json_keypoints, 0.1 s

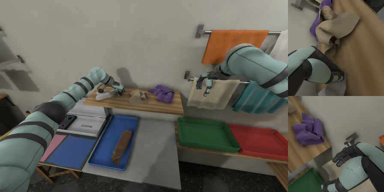R 537 -198 497, 0 1 -100, 97 23 0, 44, tips 13 11 105, 17 68 105, 4 67 105. L 642 260 353, 25 9 -97, -35 94 -1, 0, tips 11 -37 105, 16 -41 105, 4 -40 106. Base. Head 9 36. Camera 86 13 769, 80 12 -59, 15 -99 0
{"right": {"points": [536.2, -198.5, 617.2, 505.3, -205.3, 497.1, 568.0, -190.6, 497.4], "thumb": [12.7, 10.6, 104.6], "index": [17.5, 67.9, 105.2], "middle": [3.7, 67.3, 105.0]}, "left": {"points": [612.8, 249.7, 468.7, 638.7, 269.5, 352.8, 645.8, 250.8, 352.9], "thumb": [10.5, -37.5, 104.6], "index": [16.1, -40.9, 105.0], "middle": [3.6, -40.4, 105.8]}, "base": [0.0, 0.0, 0.000], "head": [0.149, 0.621]}

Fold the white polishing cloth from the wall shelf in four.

{"right": {"points": [536.4, -198.4, 617.1, 505.5, -205.2, 496.9, 568.4, -190.6, 497.3], "thumb": [12.4, 10.1, 104.4], "index": [17.4, 68.0, 105.2], "middle": [3.7, 67.4, 104.9]}, "left": {"points": [613.4, 249.6, 468.0, 639.2, 269.4, 352.1, 646.3, 250.7, 352.2], "thumb": [14.5, -58.5, 95.6], "index": [16.1, -25.9, 98.0], "middle": [4.6, -32.4, 101.8]}, "base": [0.1, 0.0, 0.000], "head": [0.149, 0.622]}
